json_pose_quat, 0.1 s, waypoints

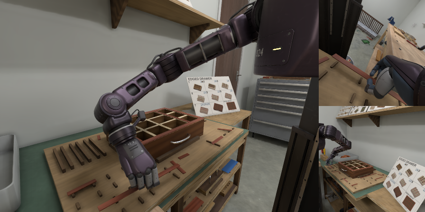R 372 71 56, -12 -12 -99, -72 70 0, 3, tips 14 25 91, 16 45 92, 5 37 57, -8 33 50, -17 33 45. Base. Camera 311 354 322, 12 -96 -25, -99 -13 0
{"arm": {"position": [0.372, 0.071, 0.056], "rotation": [0.078, 0.387, -0.918, 0.032], "gripper": 0.003, "thumb": [0.014, 0.025, 0.091], "index": [0.016, 0.045, 0.092], "middle": [0.005, 0.037, 0.057], "ring": [-0.008, 0.033, 0.050], "little": [-0.017, 0.033, 0.045]}, "base": [0.000, 0.000, 0.000]}

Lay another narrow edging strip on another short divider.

{"arm": {"position": [0.373, 0.070, 0.064], "rotation": [0.081, 0.385, -0.919, 0.033], "gripper": 0.000, "thumb": [0.014, 0.030, 0.089], "index": [0.017, 0.039, 0.088], "middle": [0.005, 0.037, 0.055], "ring": [-0.008, 0.034, 0.049], "little": [-0.017, 0.033, 0.044]}}
